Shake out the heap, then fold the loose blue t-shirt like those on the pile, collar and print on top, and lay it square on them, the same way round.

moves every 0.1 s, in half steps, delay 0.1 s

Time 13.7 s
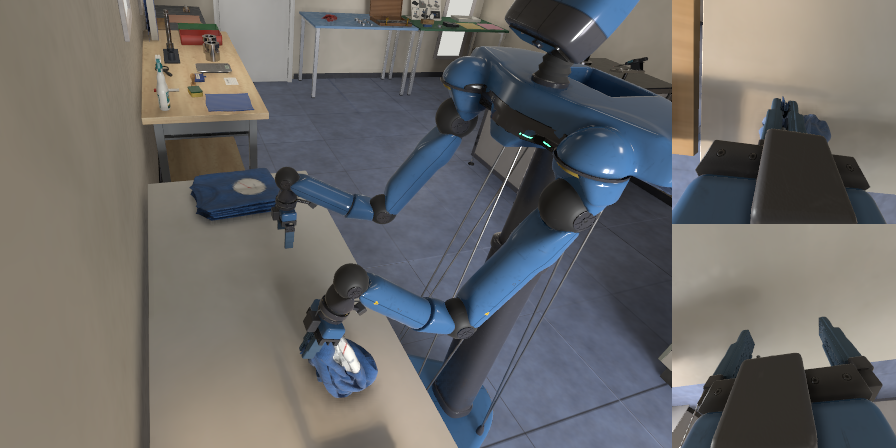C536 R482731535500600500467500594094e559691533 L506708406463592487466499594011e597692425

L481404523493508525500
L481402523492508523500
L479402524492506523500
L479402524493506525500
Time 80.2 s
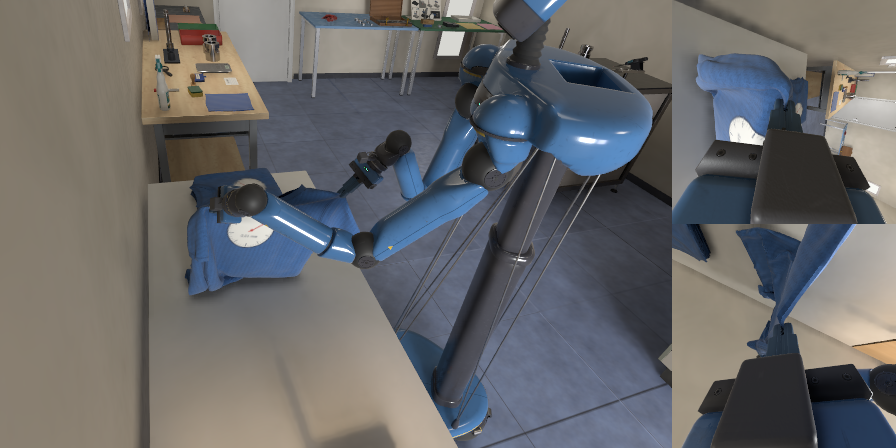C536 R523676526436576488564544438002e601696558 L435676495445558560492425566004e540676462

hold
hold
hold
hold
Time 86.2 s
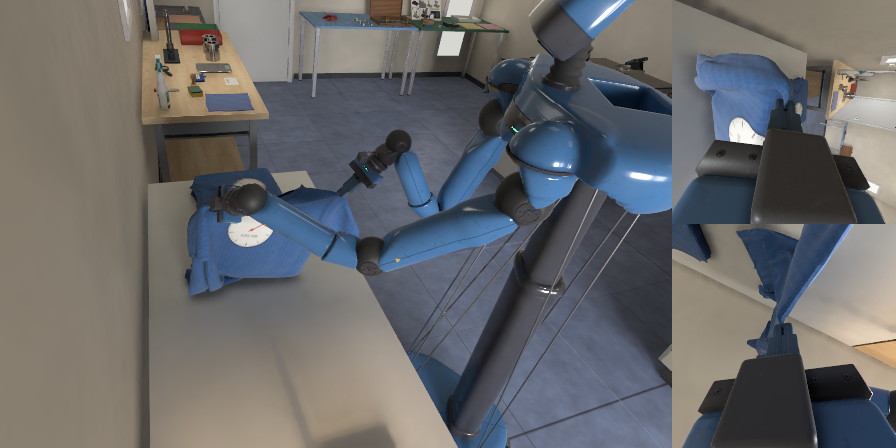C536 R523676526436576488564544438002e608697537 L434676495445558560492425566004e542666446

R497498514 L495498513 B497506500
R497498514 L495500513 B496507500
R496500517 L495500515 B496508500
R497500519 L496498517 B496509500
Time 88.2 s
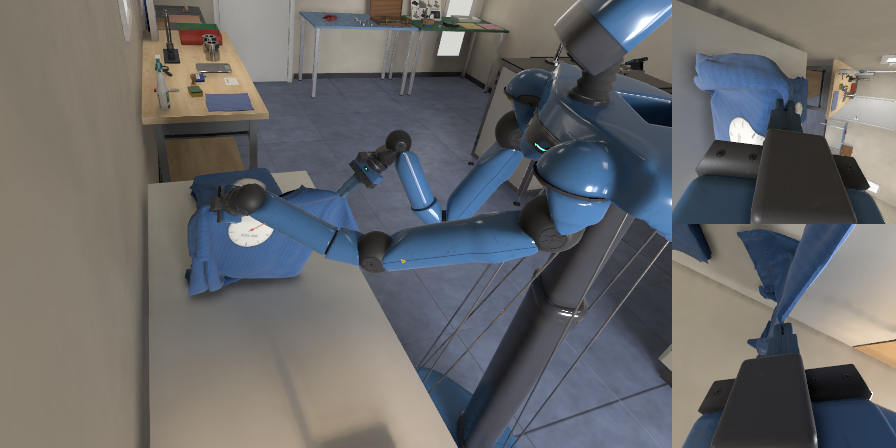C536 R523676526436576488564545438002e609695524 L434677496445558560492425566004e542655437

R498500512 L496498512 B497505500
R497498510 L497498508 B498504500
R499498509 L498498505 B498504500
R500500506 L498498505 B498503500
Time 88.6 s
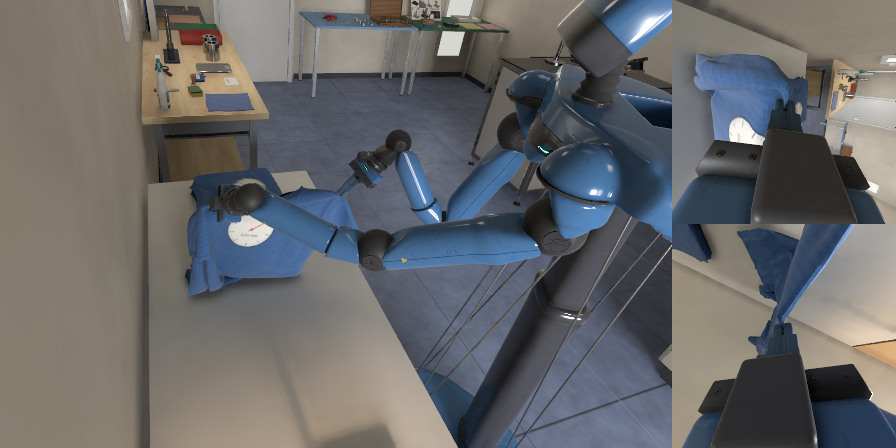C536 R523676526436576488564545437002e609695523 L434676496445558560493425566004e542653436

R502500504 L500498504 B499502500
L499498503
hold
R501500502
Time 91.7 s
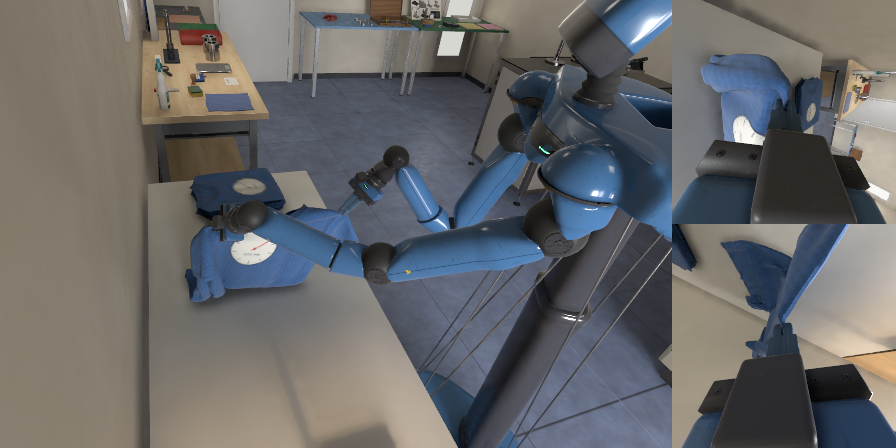C536 R527689517443582491569542441002e617697518 L438689486447564556489429570004e546660431

R519556451503498492500 L518558449495500498500
R521556450501498493500 L519556451495500498500
R521556450503498490500 L519556451495498498500
R521556450503498490500 L518554449495498498500
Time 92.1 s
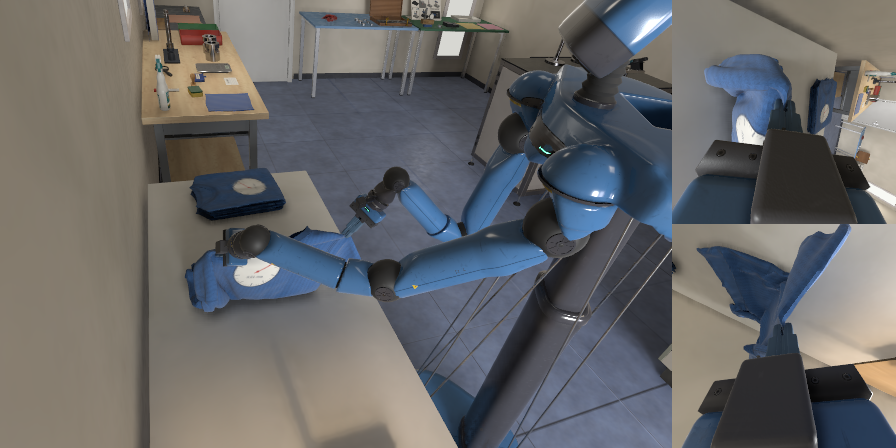C536 R530702506448585492573539443002e626699515 L442702475448567553488432573004e550667426

R520554449501498491500 L518554449494500496500
R522554448501496491500 L518554449494500496500
R520554449501496491500 L517554448495498498500
R520554449500498489500 L518554449495498498500
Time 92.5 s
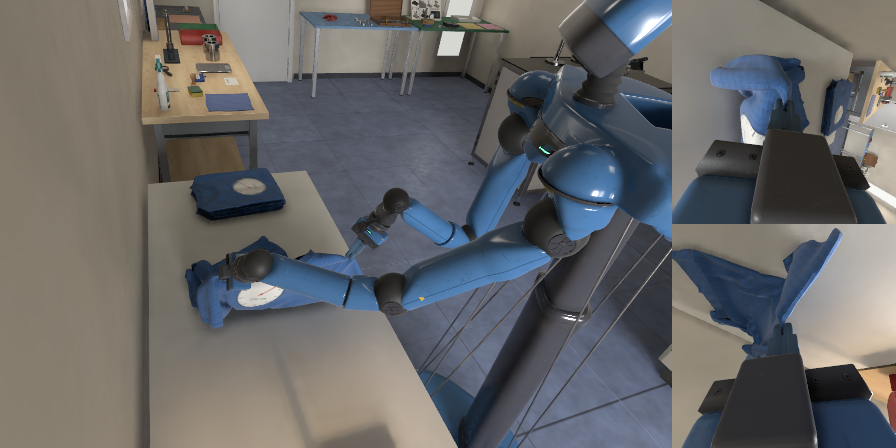C536 R535714495454589493576535446002e631699514 L446714464450570550485436575004e554673421

R522554448500498489500 L517552448495500498500
R522552448500496489500 L519552447495500498500
R521552446497496488500 L519552447494498496500
R521552446497496488500 L520550449495498498500
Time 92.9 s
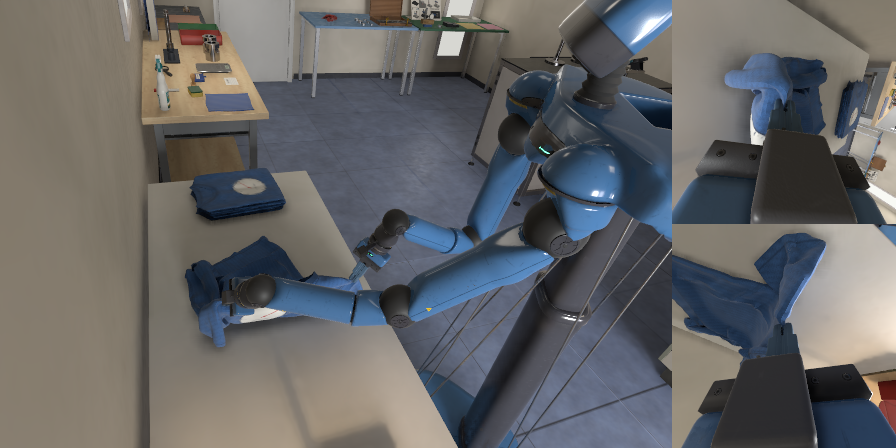C536 R539726484461592493580529447002e632699514 L450726452451573548484439577004e558677416

R523550445495496487500 L519550447495500498500
R523550445495496487500 L519552447495500498500
R521550446495496487500 L517550446495498498500
R520550444493496488500 L519550445495498498500
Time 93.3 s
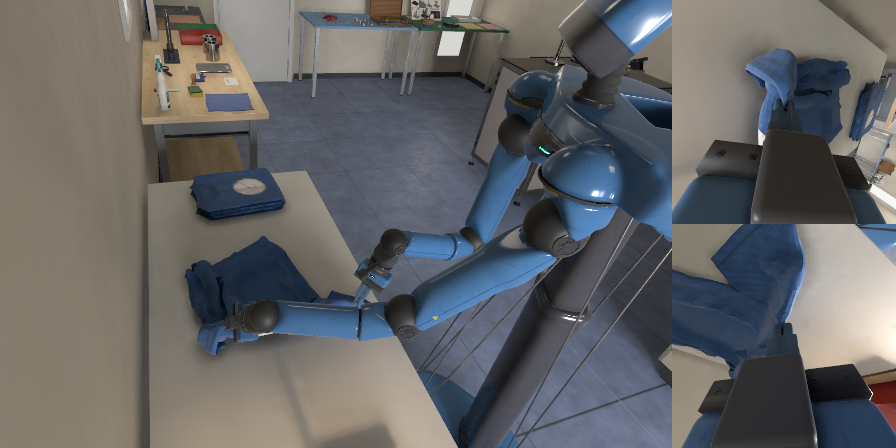C536 R543738472470595489583521449002e631699513 L454737440453576545482442580004e561680412

R520550444493496488500 L519550447495500498500
R522550443492496486500 L521548446495500498500
R522548443490496487500 L519548447495498498500
R520542449490496487500 L517544452
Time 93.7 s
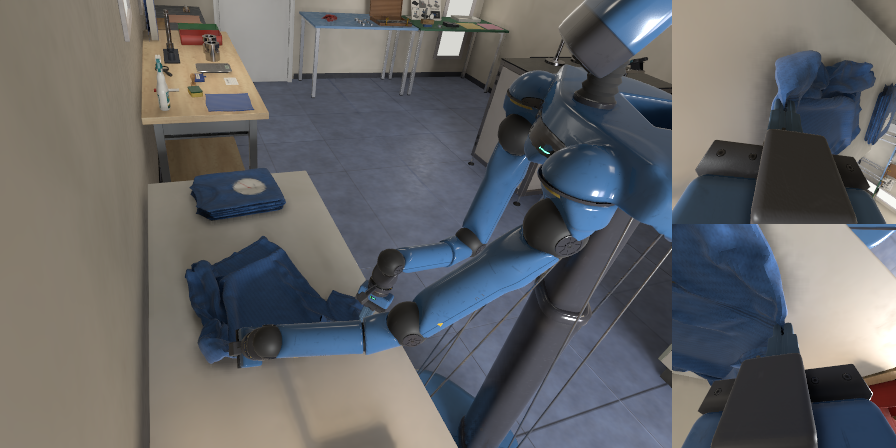C536 R548749460480597484586510451002e628699510 L459749428454578542481445581004e563681407

R519536456490496487500 L516536455497498497500
R515530462488498487500 L515528462495500498500
R511524468488498487500 L511522469495500498500
R510516477490496487500 L508518477
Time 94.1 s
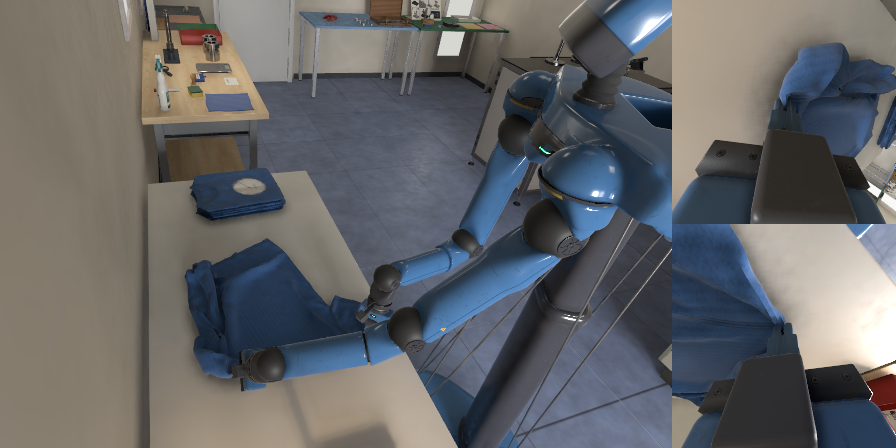C536 R551757449489597477588499452002e625698507 L462757418455580540480448583004e563681404

R507510484491496489500 L504512483497500499500
R503506492 L503506492
hold
L500500500
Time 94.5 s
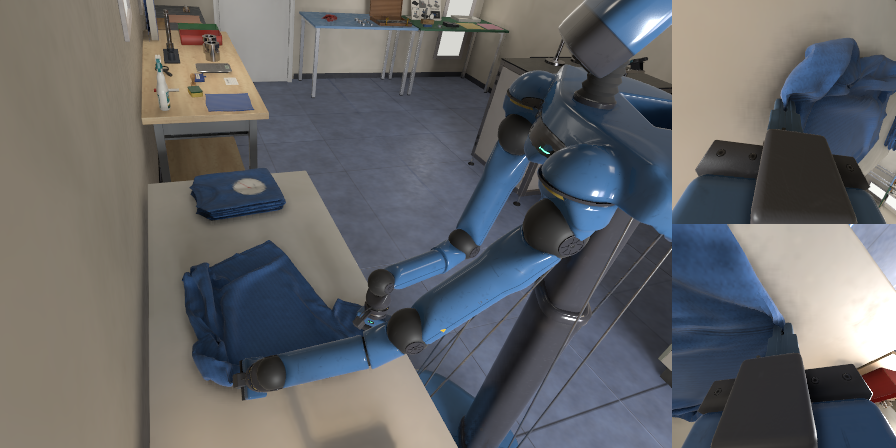C536 R553760446496596471589490455002e622697506 L463760415456581538479449584004e562680402

L500500500
hold
hold
hold
hold
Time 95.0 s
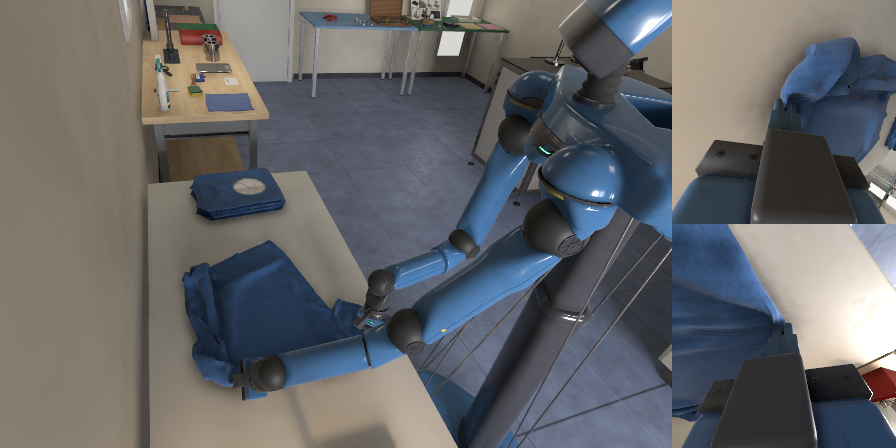C536 R553760446496596471589490455002e622697506 L464760415456581538479449584004e562680402

hold
hold
hold
L500500500499500498539
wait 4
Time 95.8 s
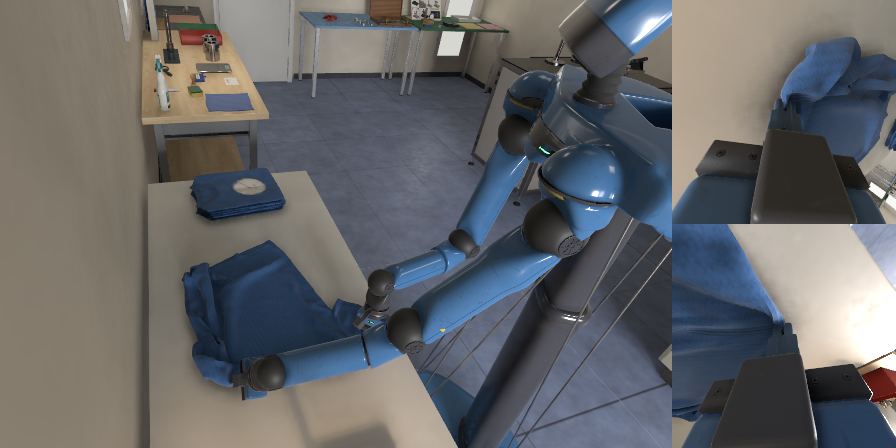C536 R553760446496596471589490455002e622697506 L464760415457582538479450584007e562680402

L500506496498498501500
L503512490
hold
R498500494
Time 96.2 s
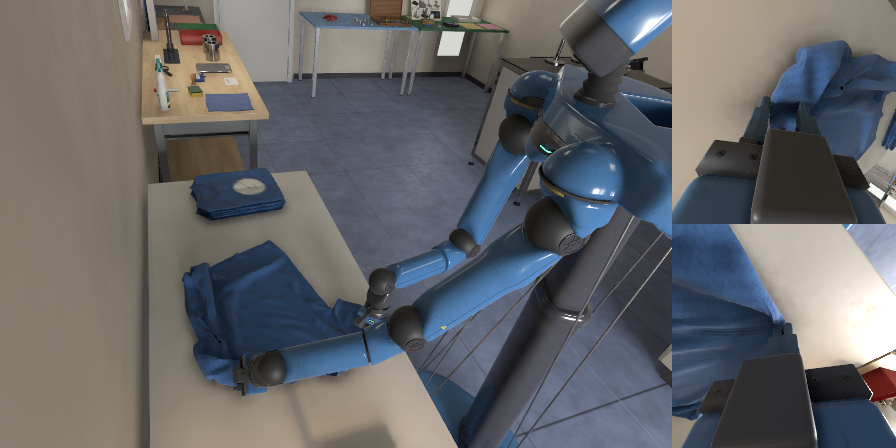C536 R553760447496596471589490455002e622697506 L463758417455581538479449583039e562680403

hold
hold
hold
L505514487
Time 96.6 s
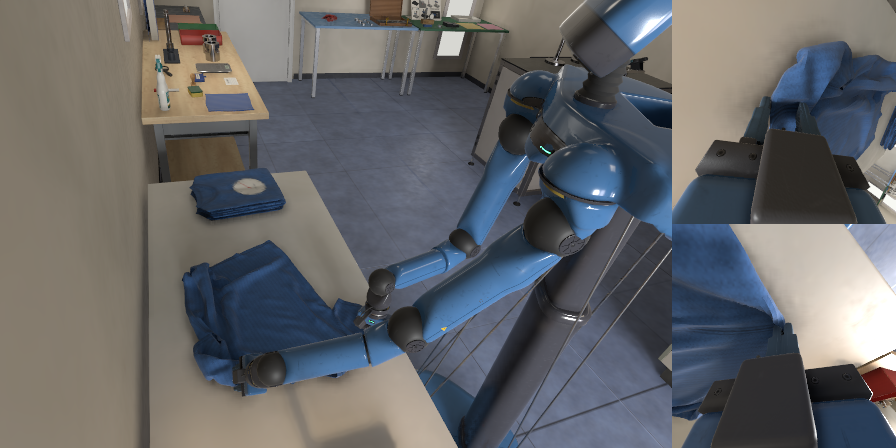C536 R553760446496596471589490455002e622697506 L463758416455581539479448583039e562680403

L507506484
L512496482
L514482481
L515464485
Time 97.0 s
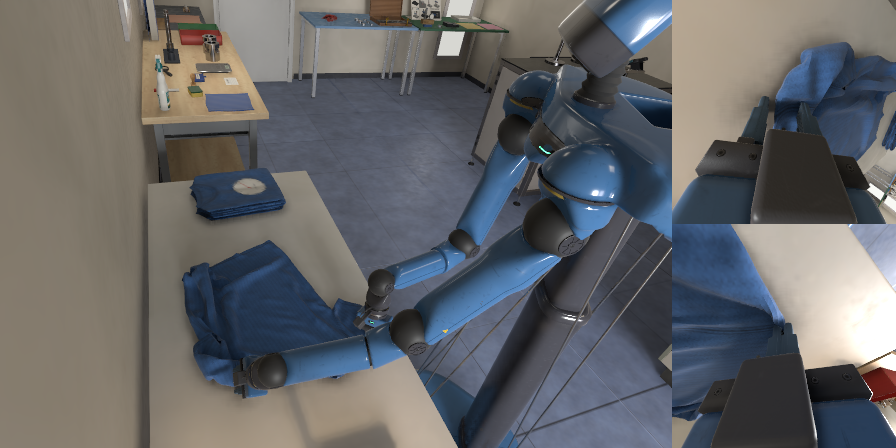C536 R553760446497596471589490455002e622698506 L464758414456581538478449583043e564682402

L515458489
L514464492
L511468491
L511468489
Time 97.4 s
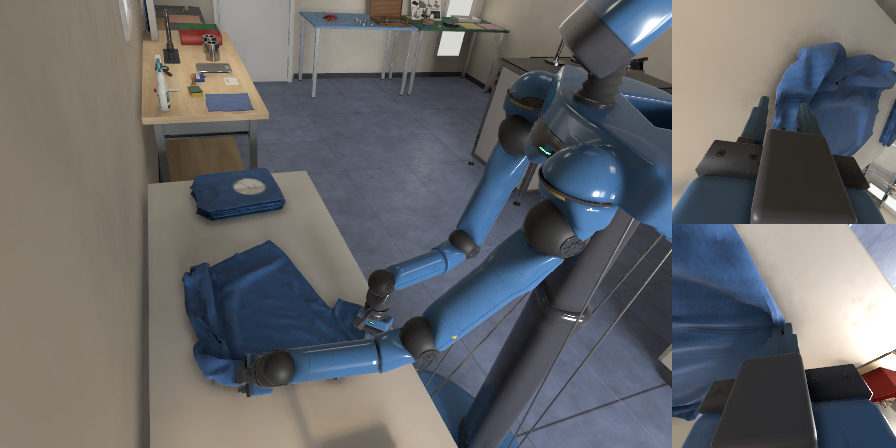C536 R553760445496596471589490455002e622697506 L467750411456582537478450584043e571686402

L511470491
L511468491
L508476493
hold
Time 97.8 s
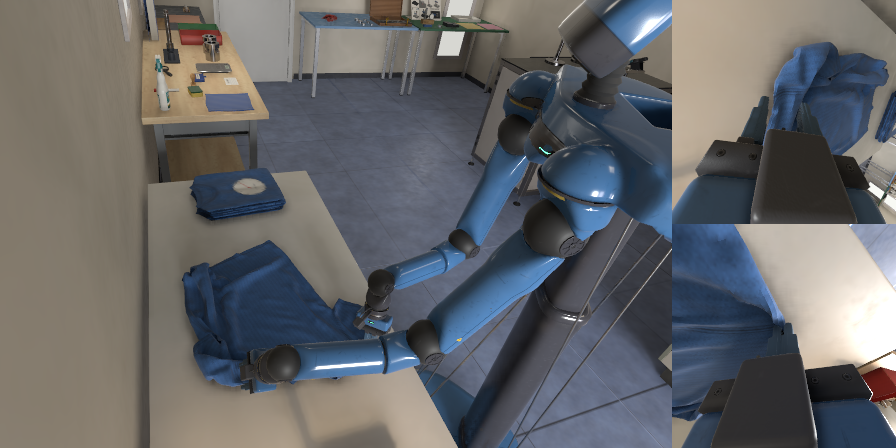C536 R553760446497596471589490455002e622697506 L470743409456582537478450584043e574688402

hold
hold
L499502503497500499500
L500502504493498499500
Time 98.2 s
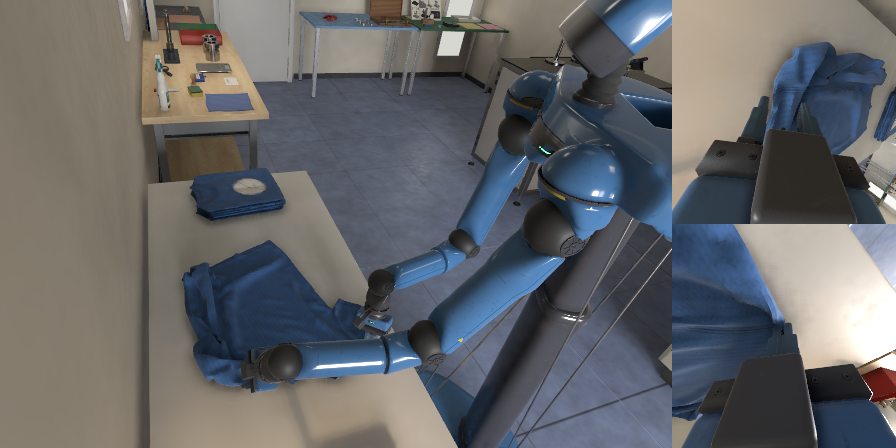C536 R553760446497596471589490455002e622697506 L470742409456582537478450584043e574688402

L500504504490498497500
L499510507488496496500
L495516509483494496500
L495524509479494496500
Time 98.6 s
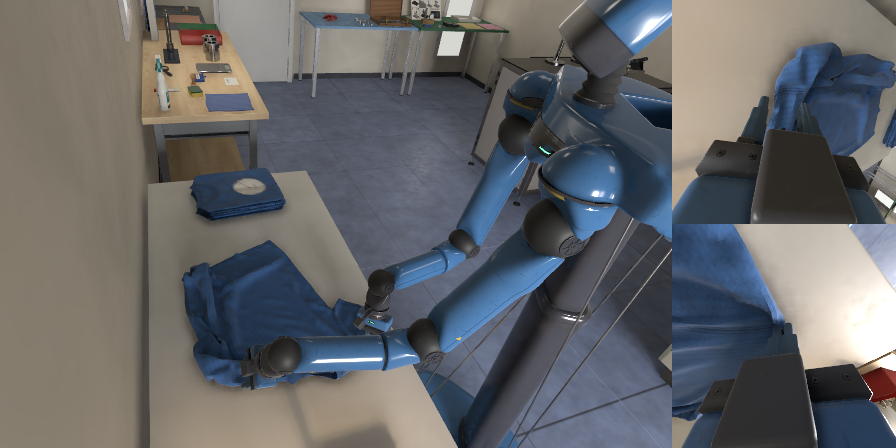C536 R553760446497596471589490455002e622697506 L470743410457585531476456587043e574688403

L497530508477494496500
L496534506479494496500
L495538504478494494500
L493538505479494496500
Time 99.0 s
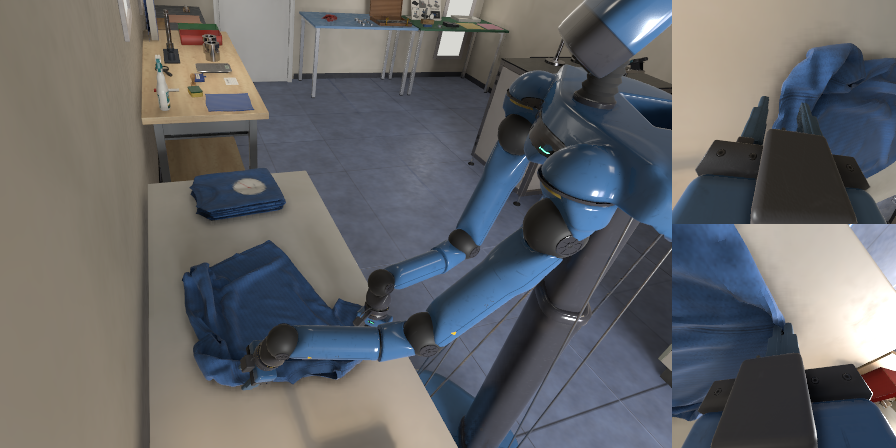C536 R553760446497596471589490455002e622697506 L469750412459590515470472591043e572687407

L491538504488496496500
L488538503
L486530502
L489522500
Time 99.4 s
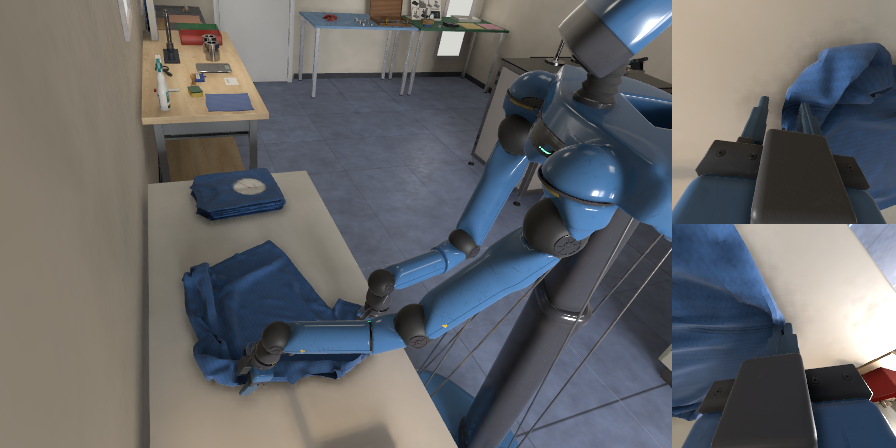C536 R553760446496596471589490455002e622697506 L466758412461592504467482593043e566684410

L495512498
hold
hold
hold
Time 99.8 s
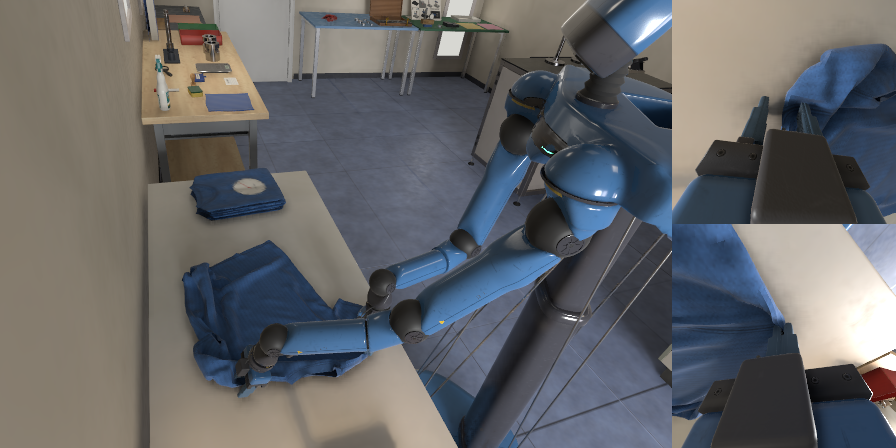C536 R554760446496596471589490455002e622697506 L465760412461592504467482593042e563681410

hold
hold
L496510500501500502460
L496510500501500502460
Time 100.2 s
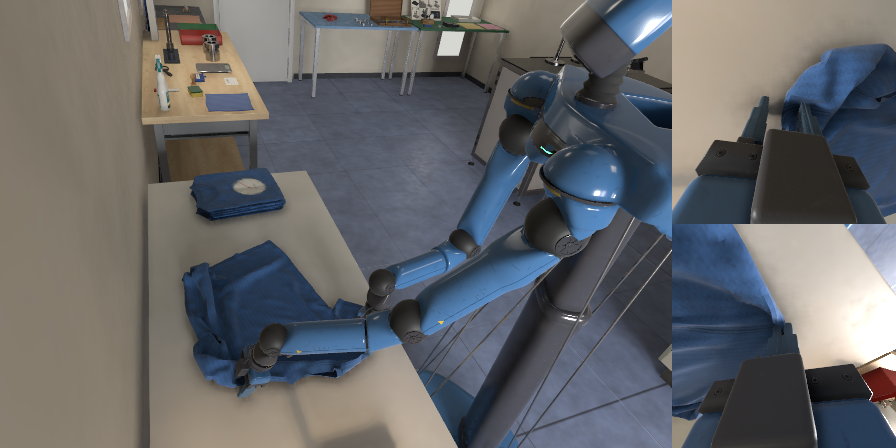C536 R553760446496596471589490455002e622697506 L465760412462592504466482593042e563681410

L496510500501502502460
L496510500503502503460
hold
hold
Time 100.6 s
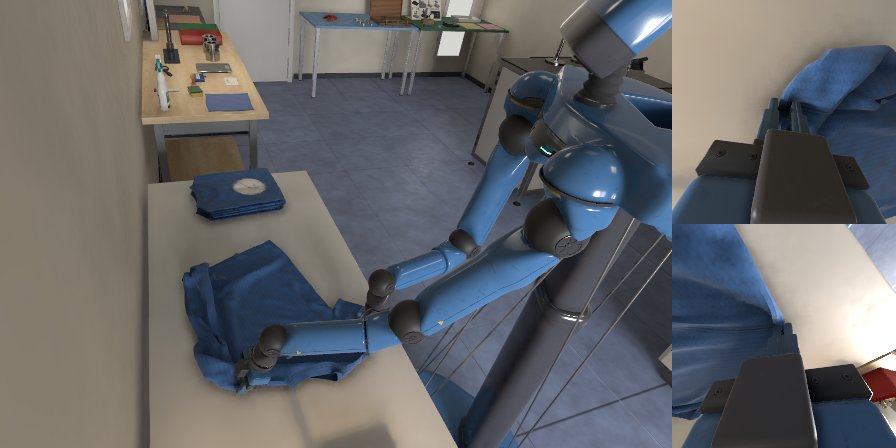C536 R553760445496596471589490455002e622697506 L465761412461592504467482593010e563681410

hold
hold
hold
hold
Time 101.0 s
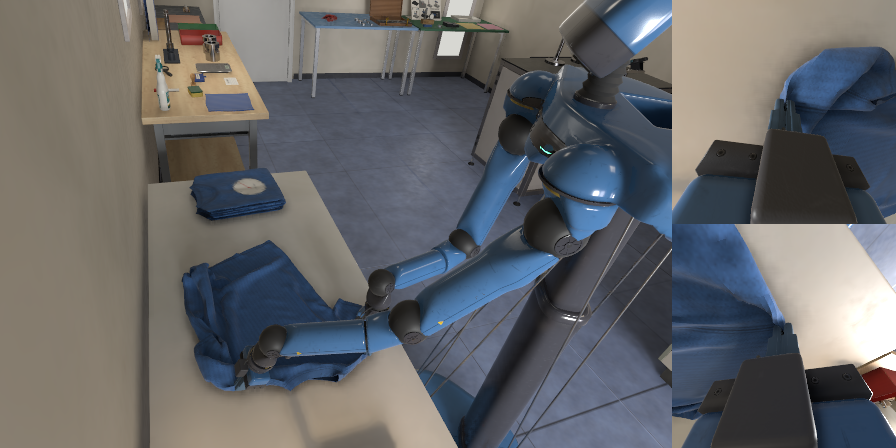C536 R553760446496596471589490455002e622697506 L465761412460592505467481593003e563681410

hold
hold
R498494505503502503500 L500500506503500501500
R495486513507502506500 L499492513506500504500
R493478520507502508500 L496480521509500505500
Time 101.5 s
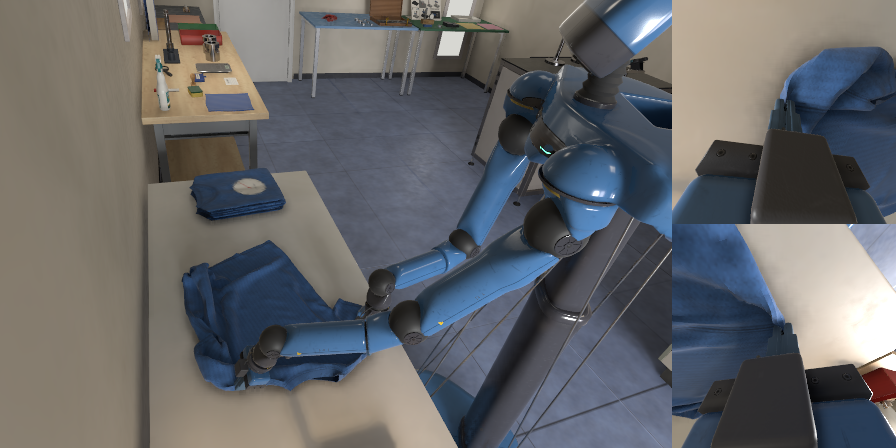C536 R553760446495596472588491454002e622698506 L465761413460591506467480592003e564682410

R493470526510504509500 L492468527509500505500
R490462534510504509500 L490460534509500505500
R488454539510504509500 L488452539509502505500
R485446547511504511500 L485444547509502505500
